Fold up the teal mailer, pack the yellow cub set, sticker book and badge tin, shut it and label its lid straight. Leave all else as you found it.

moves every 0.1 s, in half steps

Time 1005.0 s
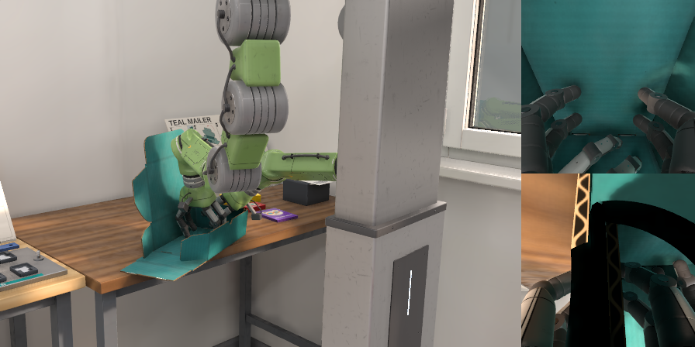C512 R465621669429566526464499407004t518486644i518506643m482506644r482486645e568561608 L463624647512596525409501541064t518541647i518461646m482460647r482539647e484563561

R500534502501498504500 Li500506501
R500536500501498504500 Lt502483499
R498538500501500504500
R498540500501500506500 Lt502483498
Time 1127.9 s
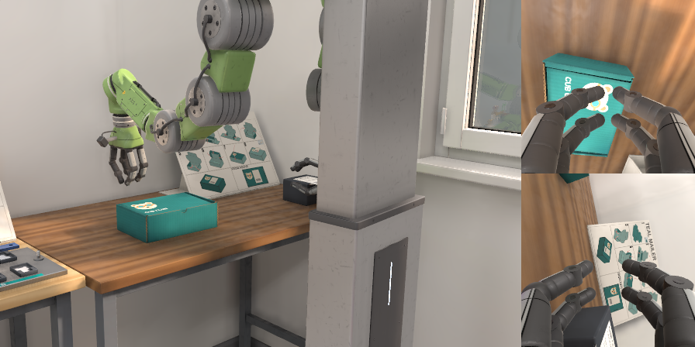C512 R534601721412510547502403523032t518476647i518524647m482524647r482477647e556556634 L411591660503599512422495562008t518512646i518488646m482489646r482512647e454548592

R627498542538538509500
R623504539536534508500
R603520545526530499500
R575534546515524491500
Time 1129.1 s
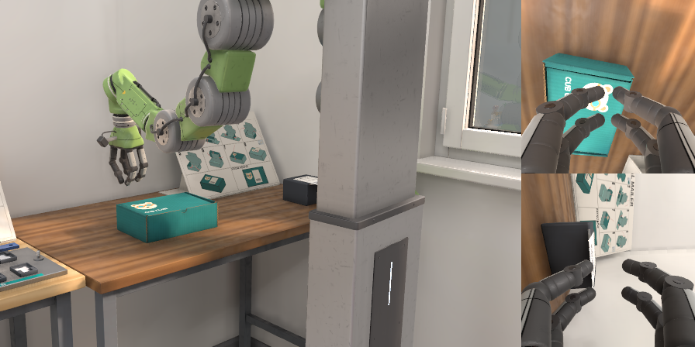C512 R565606736431493572505400495032t518476647i518524647m482524647r482477647e570560646 L411591660503599512422495562008t518512646i518488646m482489646r482512647e454548592

R505496495
hold
hold
hold
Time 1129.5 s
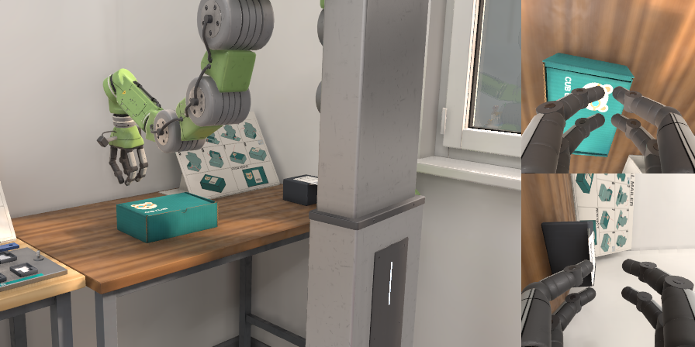C512 R565606735431493572505400495032t518476647i518524647m482524647r482477647e570560646 L411591660503599512422495562008t518512646i518488646m482489646r482512647e454548592

hold
R487514504495502495500t500504500i500497500m500497500r500503500
R474530513490502490500t500505500i500495500m500495500r500505500
R467526520491502494500t500505500e489498508
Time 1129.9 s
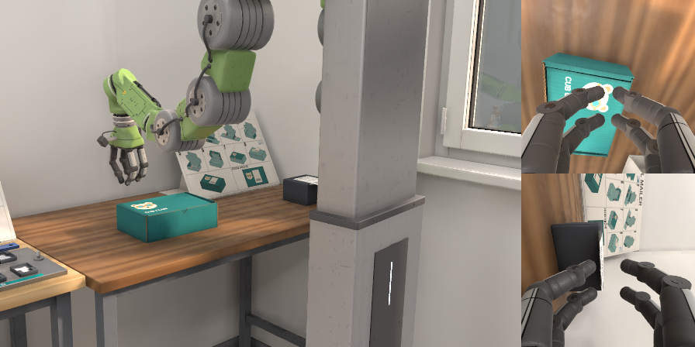C512 R562610738431499572500400499025t518480647i518521647m482521647r482479647e568561646 L411591660503599512422495562008t518512646i518488646m482489646r482512647e454548592

R470512526t500505500i500495500m500495500r500505500
R476502525t500505500i500495500m500495500r500505500
R481500520t500505500i500495500m500495500r500505500
R488498510t500505500i500495500m500495500r500505500
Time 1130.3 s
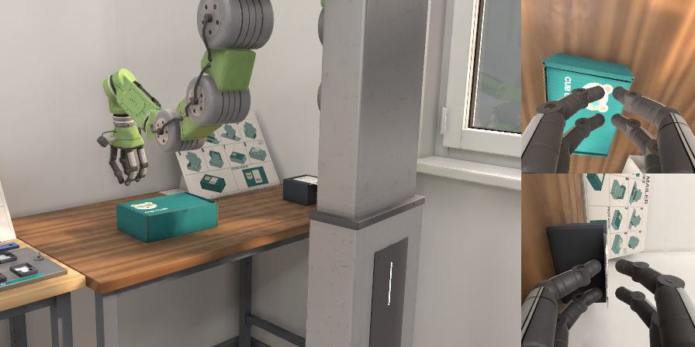C512 R557611743431500573501400500014t518486647i518516647m482516647r482485647e568560649 L411591660503599512422495562008t518512646i518488646m482489646r482512647e454547592

R493496505t500505500i500495500m500495500r500505500
R496496501t500505500i500495500m500495500r500505500
Rt500505500i500495500m500495500r500505500
R500498498t500505500i500495500m500495500r500505500
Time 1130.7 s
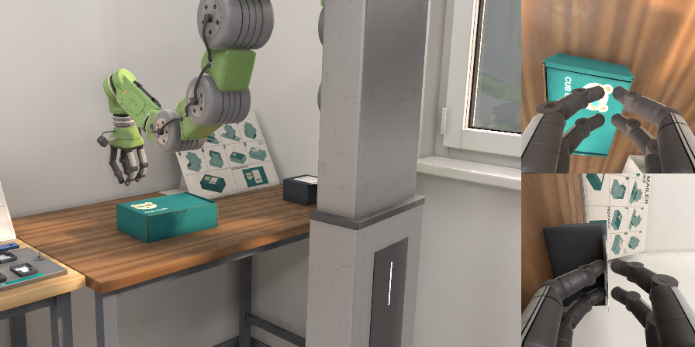C512 R556611743431500573500400500002t518492647i518510647m482510647r482490647e567560649 L411591660503599512422495562008t518512646i518488646m482489646r482512647e454547592

Rt500505500i500495500m500495500r500505500
Ri500495500m500495500r500505500
Rt500503499i500495498m500495498r500505498
Rt500508495i500488493m500488493r500511494
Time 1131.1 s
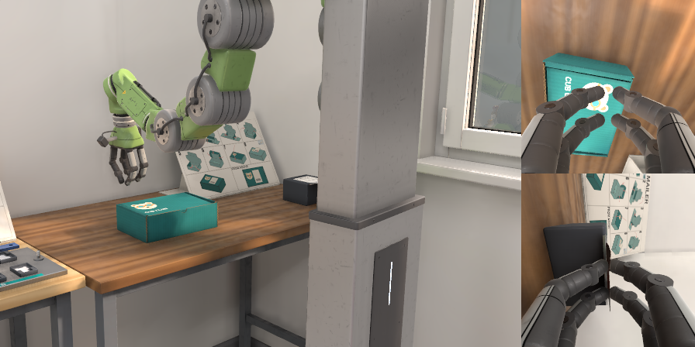C512 R556611743431500573500400500000t518494647i518508647m482507647r482494647e567560649 L411591660503599512422495562008t518512646i518488646m482489646r482512647e454547592

R500498498t500514492i500481489m500481489r500517490
Rr500517490
Rr500516491
R503496493i500483491
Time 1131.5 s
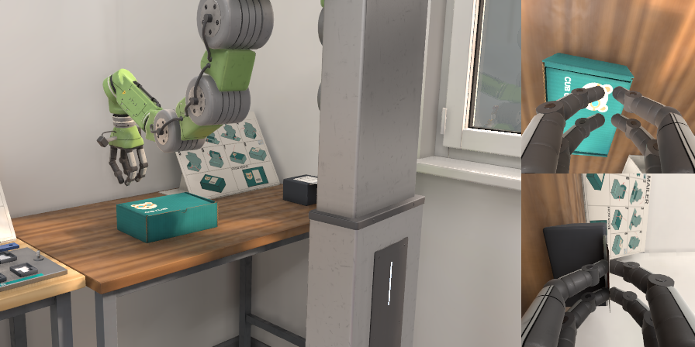C512 R556611744431500573500400500000t518495646i518506646m482506646r482495646e567560649 L411591660503599512422495562008t518512646i518488646m482489646r482512647e454547592

hold
hold
hold
hold
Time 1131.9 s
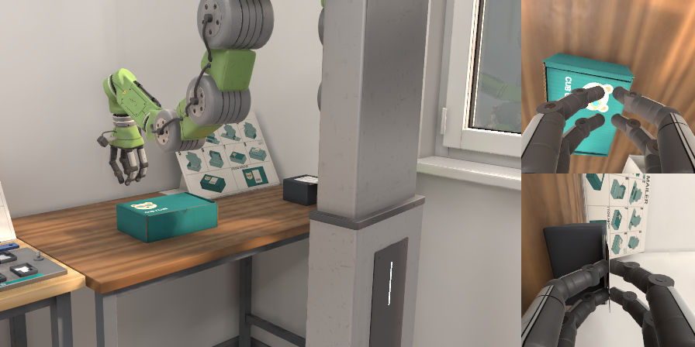C512 R556611743431500573500400500000t518495646i518507646m482506646r482495645e567560649 L411591660503599512422495562008t518512646i518488646m482489646r482512647e454547592

hold
R508490488
R514474477503500504500
R511436470515498516500
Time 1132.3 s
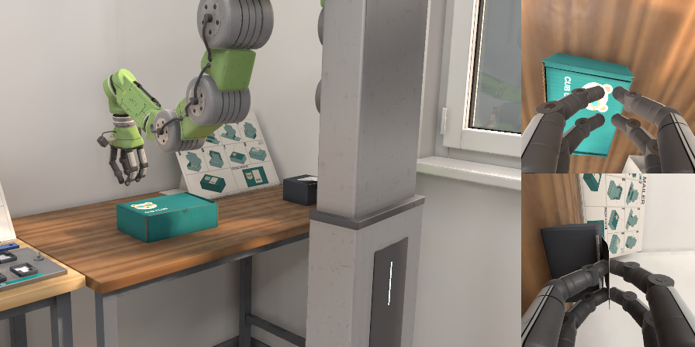C512 R558607741431497573503400499000t518495646i518507646m482506646r482495645e566560646 L411591660503599512422495562008t518512646i518488646m482489646r482512647e454547592

R490406475523496528500
R439422489507492525500
R388456500487488517500
R363474506476486512500
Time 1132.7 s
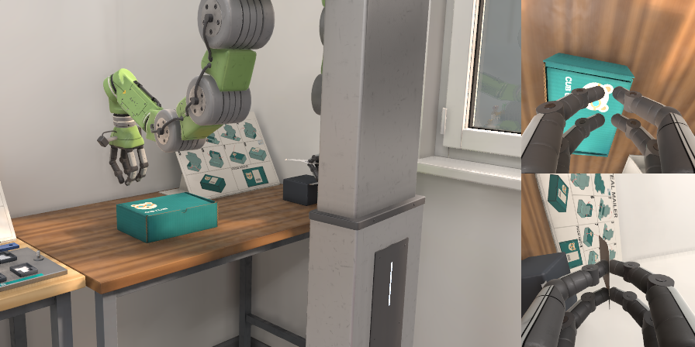C512 R542593739429487569518402500000t518495646i518507646m482506646r482495645e559560639 L411591660503599512422495562008t518512646i518488646m482489646r482512647e454547592

R357478507475486509500
R360482503477488506500
R362488498478488502500
R361492494478488500500
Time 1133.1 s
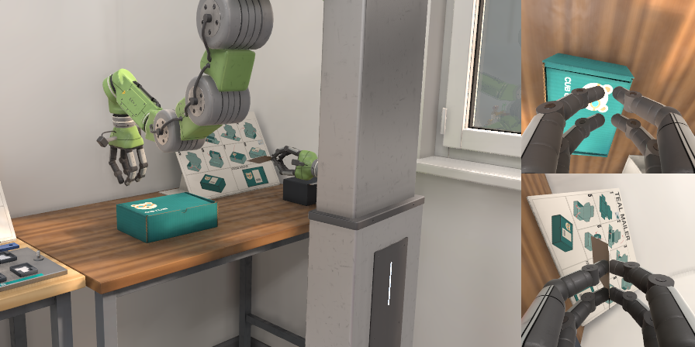C512 R516591740424495565520403516000t518495646i518506646m482506646r482495645e552558632 L411591660503599512422495562008t518512646i518488646m482489646r482512647e454547592

R359492493480488500500
R359496484483490497500
R360498478484490493500
R361500470486492490500
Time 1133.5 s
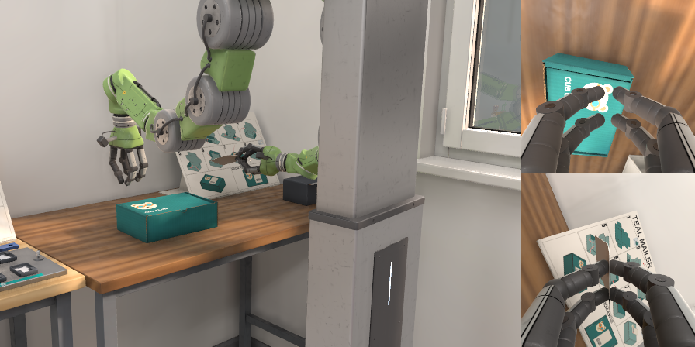C512 R483590737419506558515406532000t518495646i518507646m482506646r482495645e550556631 L411591660503599512422495562008t518512646i518488646m482489646r482512647e454547592

R361498464490492490500
R366502453494494487500
R371502440495496485500
R379502424499498484500
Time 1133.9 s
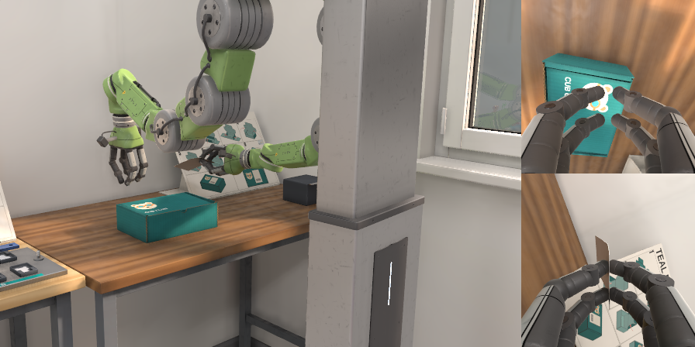C512 R459591728418516555507407536000t518495646i518506646m482506646r482495645e547554631 L411591660503599512422495562008t518512646i518488646m482489646r482512647e454547592

R388500410503500481500
R404498395507502481500e490464490 Le498502502
R424496382511506480500e501474484
R452498370513508479500
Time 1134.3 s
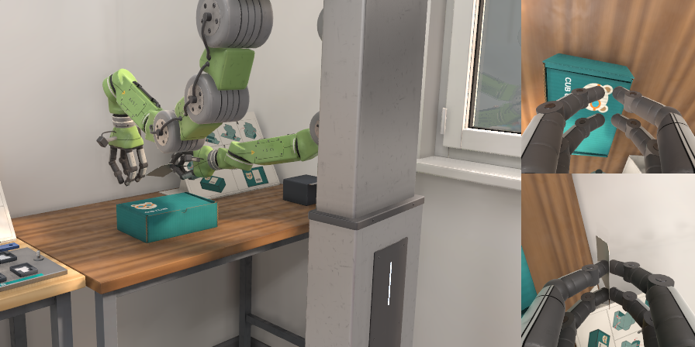C512 R437591704423525559493405531000t518495646i518506646m482506646r482495645e546549628 L411591660503599512422495562008t518512646i518488646m482489646r482512647e454548592

R480494363515510481500
R510492362513512483500
R533494366512514486500
R543506389508512486500
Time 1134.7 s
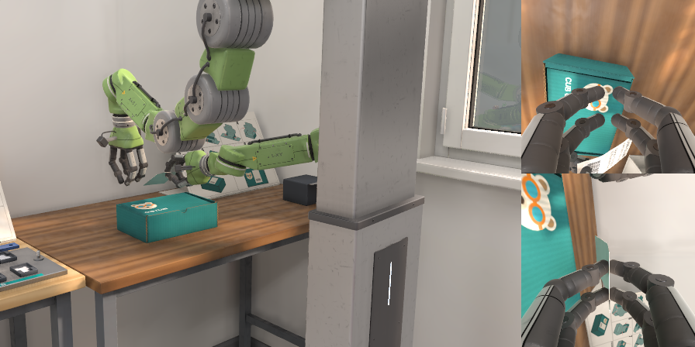C512 R440590676432528568484404523000t518495646i518506646m482506646r482495645e554548624 L411591660503599512422495562008t518512646i518488646m482489646r482512647e454548592

R543518413504512487500
R528518450501508492500
hold
hold
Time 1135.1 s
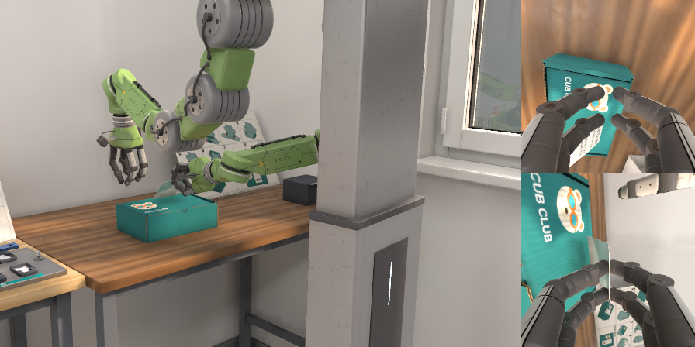C512 R445593667437531571480405523000t518495646i518506646m482506646r482495645e557547625 L411591660503599512422495562008t518512646i518488646m482489646r482512647e454548592

hold
hold
hold
hold
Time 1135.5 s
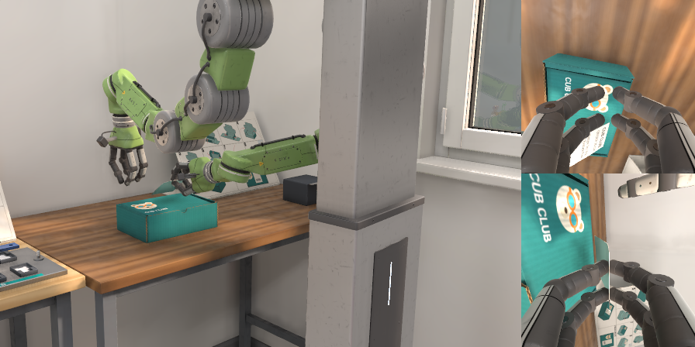C512 R445593667437531571480405523000t518495646i518506646m482506646r482495645e557547625 L411591660503599512422495562008t518512646i518488646m482489646r482512647e454548592

R500500502
hold
hold
R502498498r500515492
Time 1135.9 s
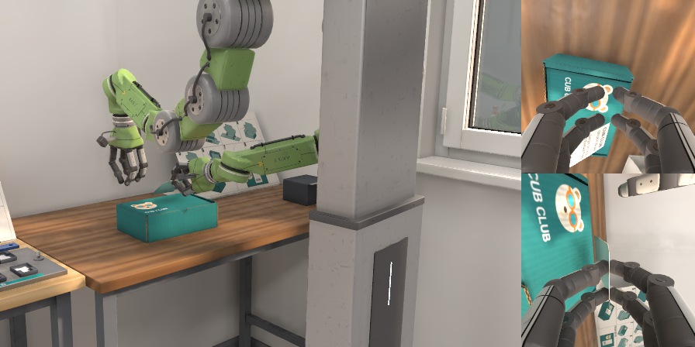C512 R445594668437531571480405523000t518495646i518506646m482506646r482495645e557548625 L411591660503599512422495562008t518512646i518488646m482489646r482512647e454548592

hold
R504504497498500498500 L517502513498504500500
R508514499495502495500 L546508541492510499500
R510520500493502493500 L566512563487514498500
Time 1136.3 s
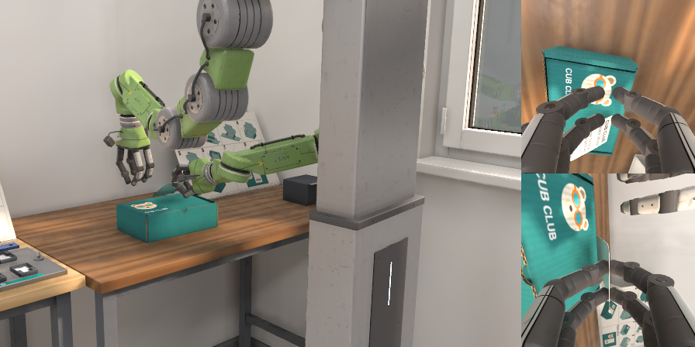C512 R446596667438534571478406525000t518495646i518506646m482506646r482495645e557547625 L417592665504600508425498566008t518512646i518488646m482489646r482512647e455547595

R508520501491500494500 L574512572487516498500
R504520499491500494500 L573514570487516498500
R503520495493500493500 L568520563487516498500
R503514495495500493500 L551532548491512497500
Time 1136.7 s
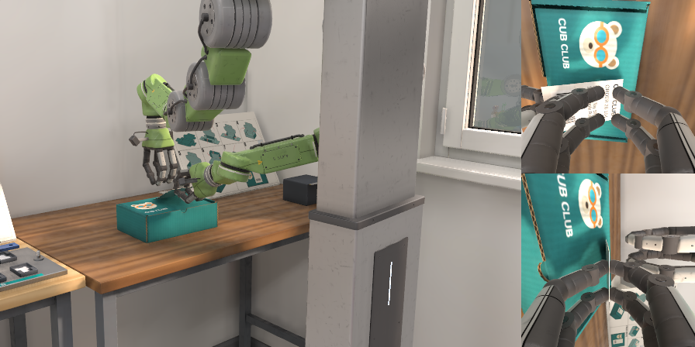C512 R447600667440541569473409531000t518495646i518506646m482506646r482495645e556547625 L432596680506600497433506574008t518512646i518488646m482489646r482512647e459538609

R501506496 L529546523496506499500
L509550505500502500500
L500544498
L499532496
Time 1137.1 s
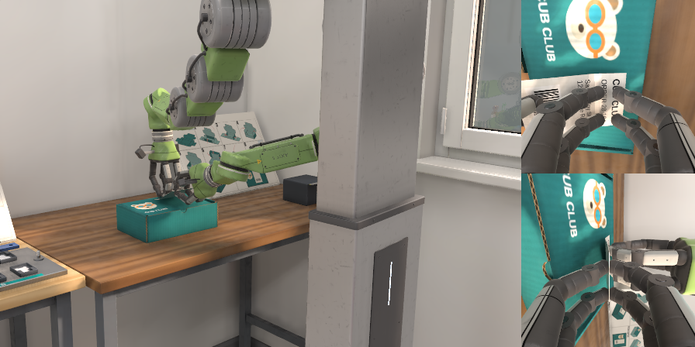C512 R447601667441542568472409532000t518495646i518506646m482506646r482495645e556546625 L434606682507600496434508575008t518512646i518488646m482489646r482512647e459536613

L499526496
L502518498
L503516495e500510498
L503514493t500503502
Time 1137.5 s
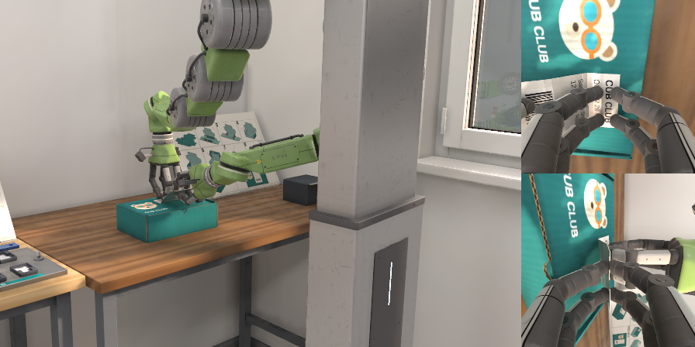C512 R447601667441542568472409532000t518495646i518506646m482506646r482495645e556547625 L433608682506600497434506575007t519509645i518487646m482489646r482510646e459537613

Li500502500r500503501
Lt500505503
Rt500507497i500491496m500491496r500508497
R504496497t500499500i500499500m500499500r500501500 Lt500506503r500504501
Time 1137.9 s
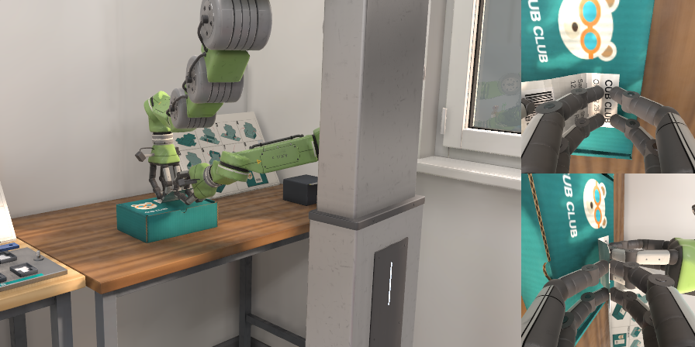C512 R447601667441542568472409532000t518495646i518507646m482506646r482495646e556547625 L433607682506600497434506575005t519509645i518488646m482489646r482510646e459537613

R504494497i500501500m500501500r500499500 Lt500507503i500502500r500504501
Rt500499500i500502500m500502500r500498500 Lt499508504r500504502
R504494497t500499499i500503499m500502499r500498499 Lr500504502
R504492497t500498499i500503500m500503500r500498499 Lt499509504r500504502
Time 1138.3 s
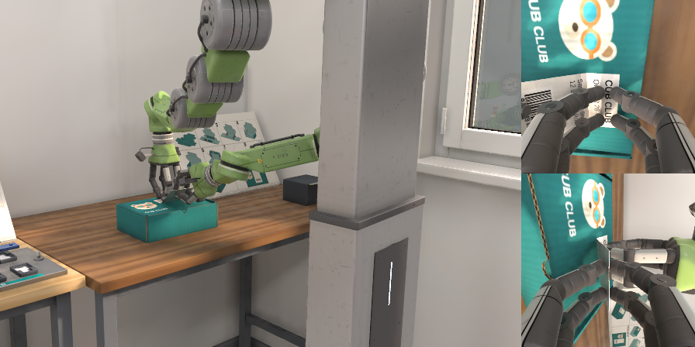C512 R447600667441542568472409532002t518491647i518509646m482508646r482491647e556547625 L433607682505600497434506575004t518509646i518489646m482489646r482511646e459537613

R503492495t500491499i500509500m500509500r500492499
R503492495t500485499i500514501m500514501r500485499 Lt500510504r500504502
R503492495t500479498i500518501m500518501r500479499 Li500500501
Rt500476497i500520500m500520500r500475497 Lt499511504
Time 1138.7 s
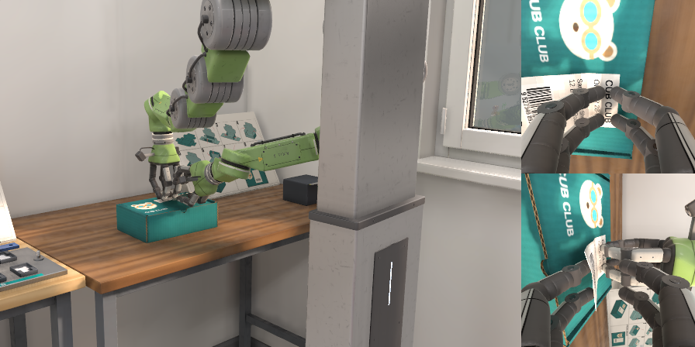C512 R447599667441542569472409532037t518471646i518523647m482523647r482472647e557546625 L433607682505600497434506575004t519509646i518489646m482489646r482511646e459537613

Rt500481497i500513500m500514500r500479497 Li500499501r500505502
Rt500488497i500508500r500485497 Lt499512504
Rt500495500i500497500m500497500r500496500
R507500495t500509501i500488498m500487498r500511500 Lt500513504
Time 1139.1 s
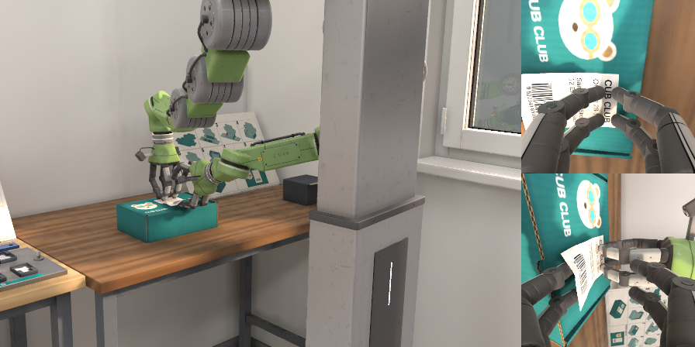C512 R447598667440541569473409531060t518456644i518531647m482531647r482459645e557546625 L433607682505600497434506575007t518511646i518488647m482489646r482512647e459537613

R509500492t500517500i500480495m500479495r500521499 Lt500511504i500499500
R507500493t500519499i500480494m500479494r500524497
R505500493t500514499i500485496r500518498 Lr500503501
R509500492i500494500m500494500r500508500
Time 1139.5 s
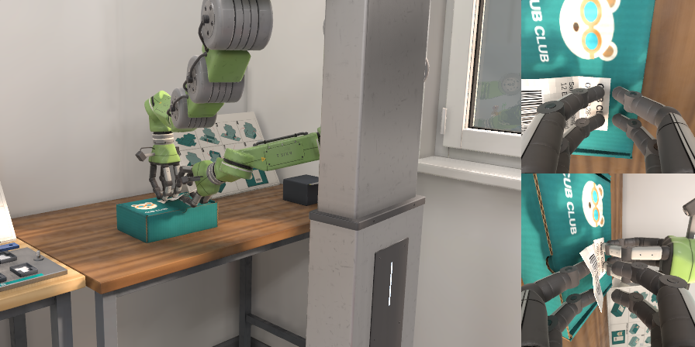C512 R449598665440542569472409531018t518476644i518510641m482510641r482481643e558546625 L434607682505600497434506575008t518512646i518488647m482489646r482513647e459537613

R512498490t500502501i500501503m500501503r500499502
R520498484t500499502i500504504m500504504r500496502 Lr500502501
R528494477r500497502e532506507 Le498502498
R541488478t500500501r500499501e546508508
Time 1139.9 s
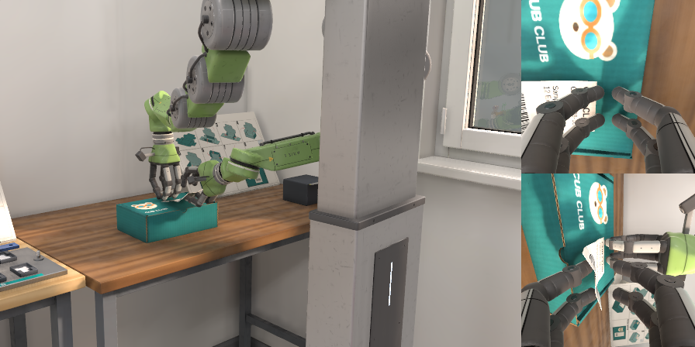C512 R454597661440542568472409532022t518476646i518514645m482513645r482478646e562546625 L433607682505600497434506575008t518511646i518488647m482489646r482513647e459537613

R549480489t500501500e557506510 Lt500511504e500504498
R538480497m500500501e546500508
R518488501i500500501m500501501e523500504
Ri500501501r500499500 Lr500501500
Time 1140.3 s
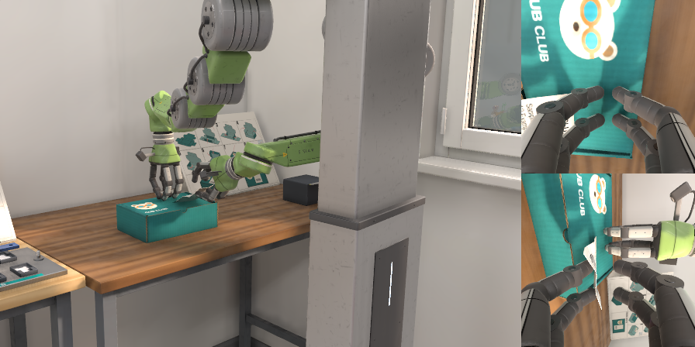C512 R461594661440542568472409532021t518477646i518514646m482514646r482479646e571546627 L434607682505600497434506575008t518512646i518488647m482489646r482513647e459537613

R498502500500500500500
Rt500499500
Rm500501500
Rt500503500i500496499m500496499r500504499 Lt500510503
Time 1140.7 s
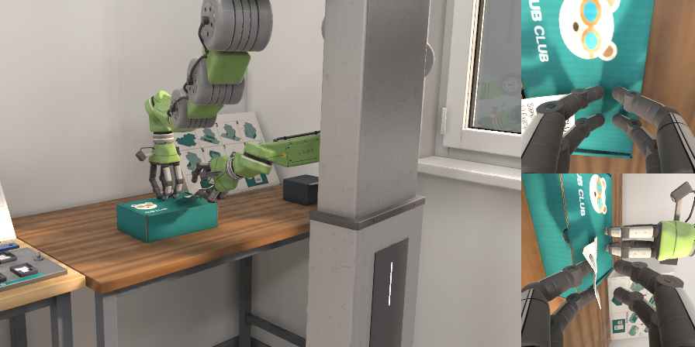C512 R461594661440542568472409532022t518476646i518514646m482514646r482478646e571546627 L434607682505600497434506575008t518512646i518488647m482489646r482513647e459537613

Rt500505499i500493497m500493498r500507498
Rt500505499
Rt500505499i500494498m500494498r500506499 Lr500499500
Rt500504499i500496499m500496499 Lr500499500
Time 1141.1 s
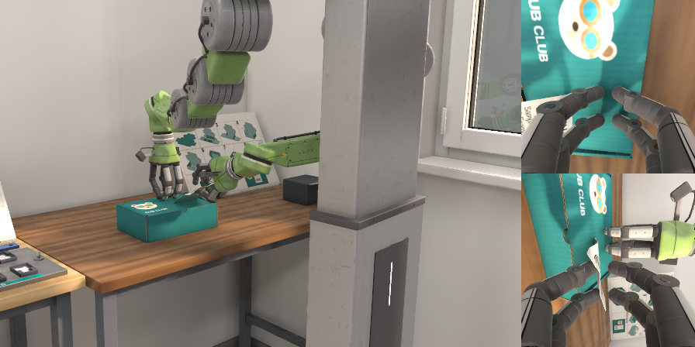C512 R461594661440542568472409532009t518482645i518507643m482507644r482485644e571546627 L433607682505600497434506575008t518511646i518488647m482489646r482513647e459537613

Rm500497499r500503500
Rt500503500i500497500m500497500r500502500
Rr500502500
Rt500502500i500497500m500498500r500502500
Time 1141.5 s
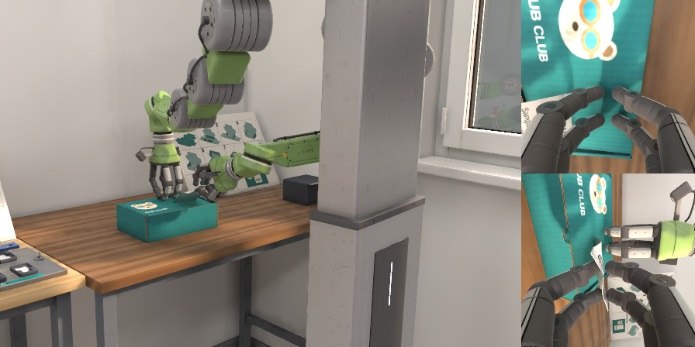C512 R461594661440542568472409532003t518485645i518505643m482504644r482487644e571546627 L434607682505600497434506575008t518511646i518488647m482489646r482512646e459537613

Rt500502500i500497500m500497500r500503500
Rt500503499m500497499
Ri500498500r500503500
R500498500502500502500t500504499i500496498m500495498r500505499
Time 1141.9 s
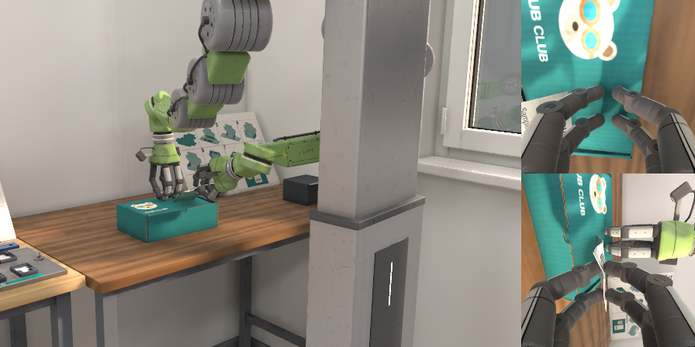C512 R461594661440542568472409532000t518487644i518503644m482503644r482489645e571546627 L434607682505600497434506575008t518511646i518488647m482489646r482512646e459537613

R498494500505500503500t500504499i500494497m500493497r500507498 Lt500509504
R498492500507500505500t500504499i500493497m500492496r500507497e503514504 Le498500498
R498492500507500507500r500507497e505518503 Le498498498
R498492500507500507500e505516503
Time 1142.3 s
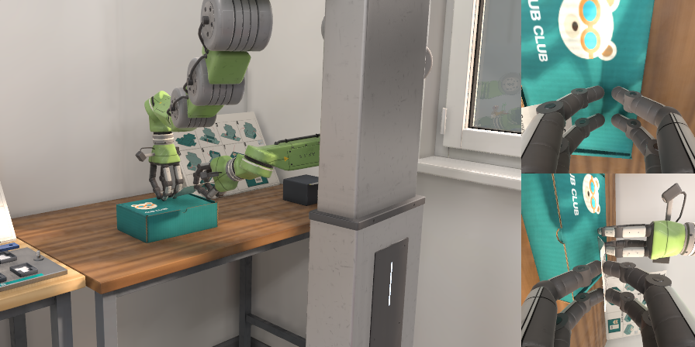C512 R461593661439536570476407527000t519488644i518501643m482502644r482489645e572548627 L433607682505600497434506575008t519511646i518488647m482489646r482512646e459537613

R496490501507500507500e502514502 Le498504498
R498492500505500505500e502512502 Le498502498
Ri500495497
hold
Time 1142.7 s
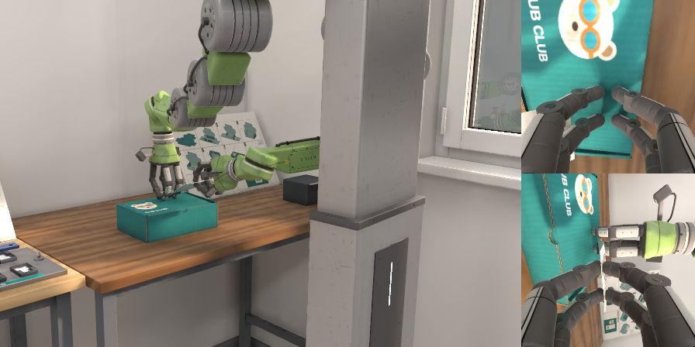C512 R460591661438533571479405525000t519488644i518501643m482502643r482490645e573550628 L433607682505600497434506575007t519511646i518488647m482489646r482512646e459537613

hold
hold
Rm500492496
R498502498 Lt500510504
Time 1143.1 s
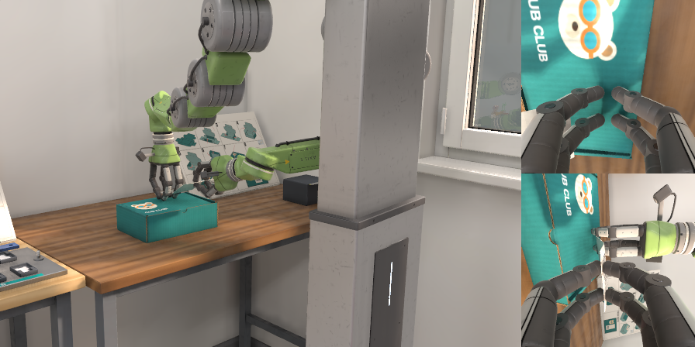C512 R460591661438533571479405525000t519488644i518501643m482502643r482490645e573550628 L433607682505600497434506575008t519511646i518488647m482489646r482512646e459537613

hold
R498502500
hold
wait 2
L501494494500500498500
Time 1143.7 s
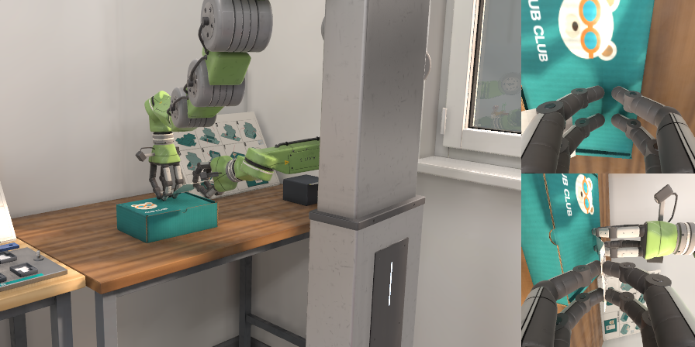C512 R460592661438533571479405525000t519488644i518501643m482502643r482489645e572551628 L433607682505600497434506575008t519511646i518488647m482489646r482512647e459537613

L501474494
L498456498500500500500
R498498498r500506498 L498446500t500495498
R478498504502500502500i500494497 L500446498500500502500t500492497
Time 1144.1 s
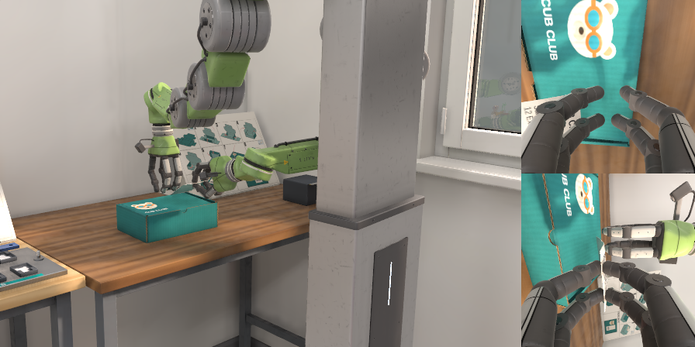C512 R460592662438533571479406525000t519488644i518501643m482502643r482489645e572551628 L433601682505600497434506575017t519521650i518488647m482489646r482512647e460536613

R457500512 L502450498
R446502518 L502470498
R447506522t500505498i500493496m500490495r500508497
R457514522t500506498i500491495m500488494r500510496
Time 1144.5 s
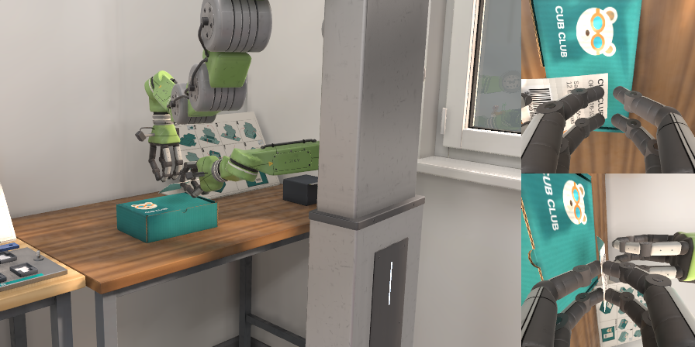C512 R449593666438532571479405524000t519488644i518501643m482502643r482489645e563554625 L433593682504600497434505575009t519513647i518488647m482489646r482512647e460534613

R473520521498500498500t500507497i500489494m500487493r500512495 L500498498
R488524512495500495500
R498524500493500493500 L502502498
R503518495488500490500 L502520498
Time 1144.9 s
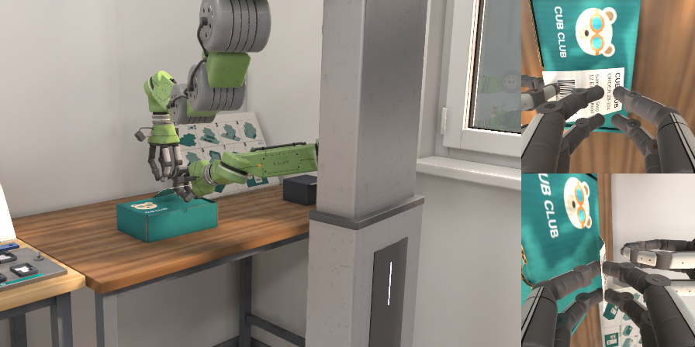C512 R446598669439536571477407527000t519488644i518500643m482501643r482489645e558555625 L433594682504600497434505575009t519513647i518488647m482489646r482512647e460534613

R503512495485500486500 L500538500
R502510498483498487500e496498499 L498550498e498502502
R502510498483498487500 L498548500
R500506498483500487500 L500540498
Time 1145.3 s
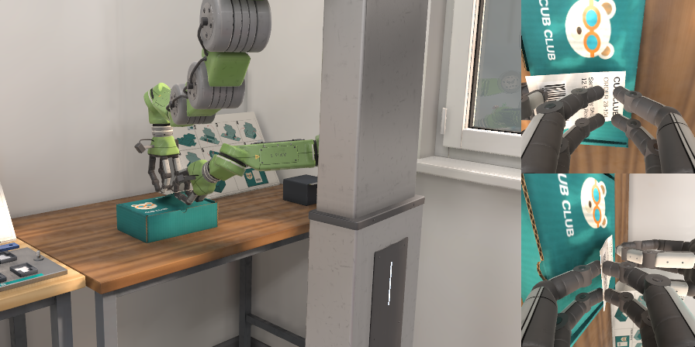C512 R446601668442549565468413537000t519488644i518500643m482501643r482489645e558554624 L433603683505600496434506575009t519513647i518488647m482489646r482512647e459535614

R501506496485500486500 L500530498
R502504498490500492500 L500522498
Rm500487492 L502518498
L503516495
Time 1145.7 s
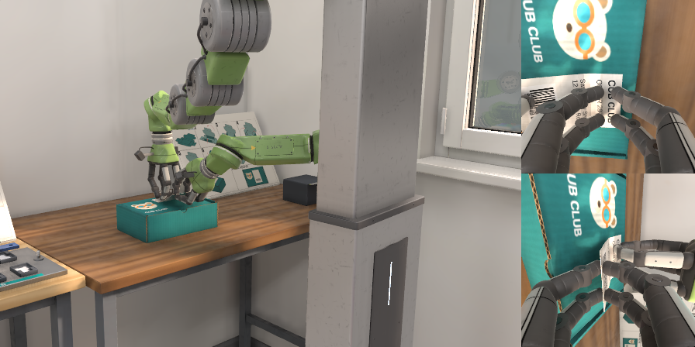C512 R446602668446557562463418543000t519488644i518500643m482501643r482489645e556552624 L432607683504600497434505575007t519510646i518487647m482489646r482511646e459535614

hold
Li500501500r500503501
Lt500504502
Rt500505498i500492496m500490495r500510496
Rt500502500i500497499m500497499r500503499 Lt500505503r500504502
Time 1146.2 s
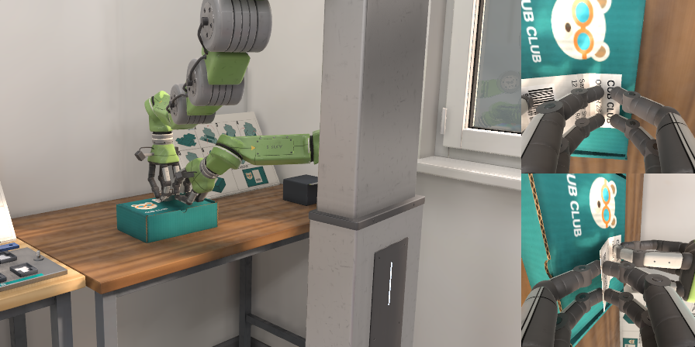C512 R446602668446557562463418543000t519488644i518500643m482501643r482489645e556552624 L432607683503600497434504575006t519510645i518487647m482489646r482510646e459535614

R500496498t500499500i500501500m500501500r500499500
R500494500i500501500m500501500 Lt500506503
R500494500t500498500i500502500m500502500r500498500 Lr500505502
R500494500t500497500i500503500m500503500r500498500 Lt499507503
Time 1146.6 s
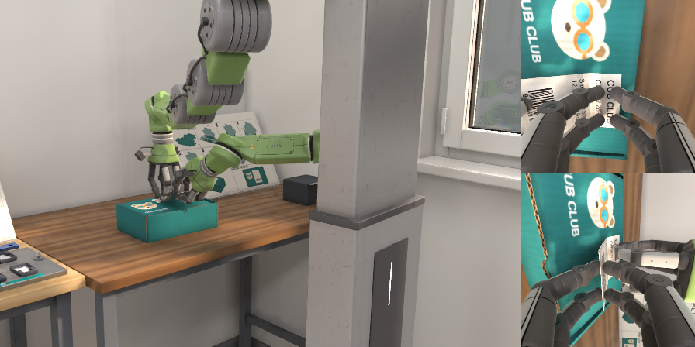C512 R446601668446557562463418543000t519486645i518502643m482503643r482487646e556552624 L432607683503600497434504575005t519509646i518488647m482489646r482510646e459535614

R500494500t500493500i500509501m500509501r500494500
R500494500t500485500i500520502m500520502r500486500 Lt499508503r500506502
R500494500t500477501i500525503m500525503r500478500
R500494498t500474500i500525502m500524502r500474499 Lt499509504r500506503
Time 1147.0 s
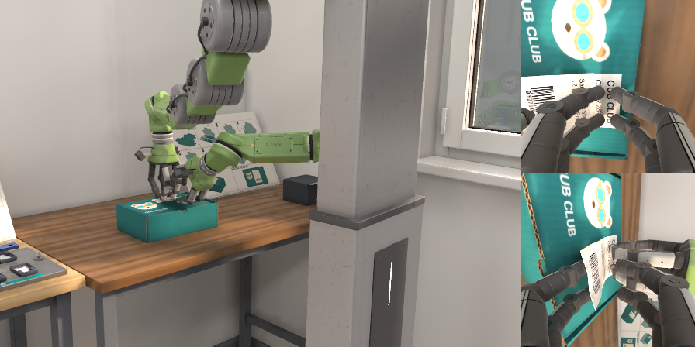C512 R446600669446557562463418543038t519468646i518522646m482522646r482471646e555552624 L432607683503600497434504575005t518510646i518488647m482489646r482511646e459535614

R500494498t500479499m500516501r500478498
R502494498t500486498r500484498 Lt499510504r500507503
R504494497t500495500i500498500m500497500r500496500
R505494495t500510501i500489499m500490499r500513500 Lt500512504m500499500r500508503
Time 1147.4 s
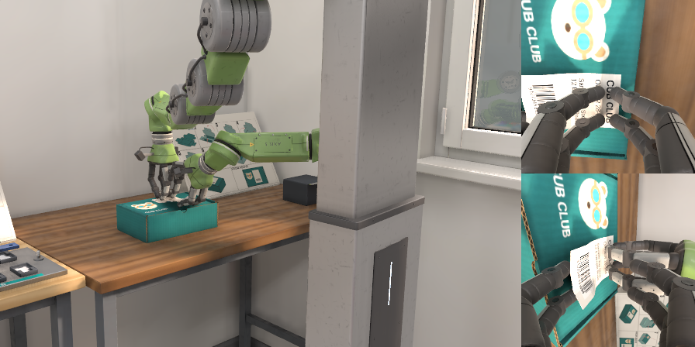C512 R445599669445556562463417542062t519453645i518531646m482530646r482457646e555551624 L432607683504600497434504575005t518509646i518488647m482489646r482510646e459535614

R503494495t500518500i500481496m500481496r500524498 Li500499500r500509503
R502496498t500520498i500480495m500480494r500525496 Lt500512504
R500496500t500514498i500485496m500484495r500519496 Lt500512504r500508503
Rt500497501i500518503m500519503r500489501
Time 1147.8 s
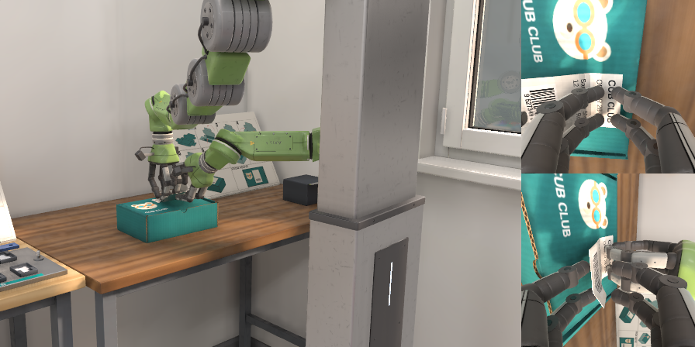C512 R445598669445557562463418543021t519474644i518511642m482510641r482480644e555551624 L432607683503600497434504575007t518511646i518488647m482488646r482511646e459535614

Rt500492502i500523505m500524505r500483502 Lr500508503
Rr500479503 Lt500512504
Rr500486501
Rr500491500
